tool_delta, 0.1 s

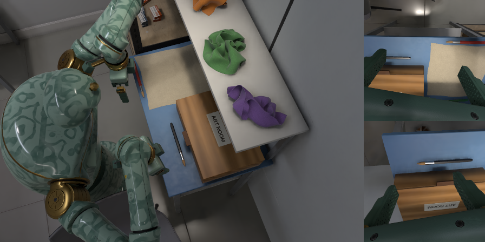R -76 943 272, 25 95 19, -50 -4 87, 84. L -186 845 498, 0 100 0, -9 0 100, 110. Base. Camera 1144, 0 92 40, 100 0 0

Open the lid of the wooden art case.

R487507521496490487496 L500500500
